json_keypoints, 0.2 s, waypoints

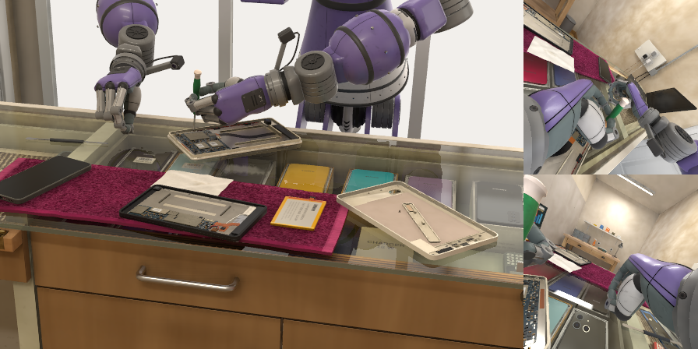R 690 -307 32, 55 16 -82, 83 -5 55, 0, tips 17 40 106, 19 53 108, 7 44 71, -10 41 63. L 586 -213 76, -37 -91 -19, -92 33 23, 2, tips 18 -34 106, 19 -57 108, 6 -45 65, -10 -43 57. Camera 1964 187 538, -90 -18 -39, -20 98 2
{"right": {"points": [623.8, -325.7, 130.0, 681.4, -306.6, 26.0, 698.1, -307.5, 37.0], "thumb": [17.2, 40.4, 105.8], "index": [19.0, 52.5, 107.6], "middle": [6.7, 43.5, 70.9], "ring": [-9.9, 41.0, 62.9]}, "left": {"points": [630.7, -104.1, 99.1, 576.4, -209.7, 78.8, 596.6, -216.9, 73.9], "thumb": [17.8, -33.7, 106.4], "index": [18.8, -56.9, 107.9], "middle": [6.4, -44.6, 64.9], "ring": [-9.8, -42.8, 57.3]}}

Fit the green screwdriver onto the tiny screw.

{"right": {"points": [624.0, -324.8, 130.3, 681.4, -306.5, 26.0, 698.1, -307.6, 37.0], "thumb": [17.3, 41.7, 105.8], "index": [19.0, 51.2, 106.8], "middle": [6.6, 43.7, 71.1], "ring": [-9.9, 41.0, 63.0]}, "left": {"points": [632.7, -102.4, 99.1, 579.2, -208.3, 78.6, 597.7, -214.9, 74.1], "thumb": [17.9, -36.0, 105.2], "index": [19.4, -52.9, 106.0], "middle": [6.4, -44.6, 65.0], "ring": [-9.8, -42.8, 56.6]}}
